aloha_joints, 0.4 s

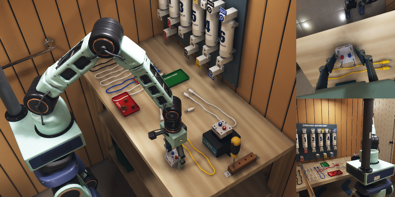R joints 37 43 2 112 -3 25 -33, 393 -261 876, 0 0 -100, 0 100 0, 76. Torso joints 444. Base. Camera -32 -977 2037, 31 64 -70, 86 -50 -9
[0.652, 0.748, 0.034, 1.961, -0.052, 0.436, -0.583, 0.55, 0.444, 0.000, 0.000, 0.000]

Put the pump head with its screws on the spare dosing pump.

[0.652, 0.748, 0.033, 1.962, -0.053, 0.433, -0.582, 0.26, 0.444, 0.000, 0.000, 0.000]
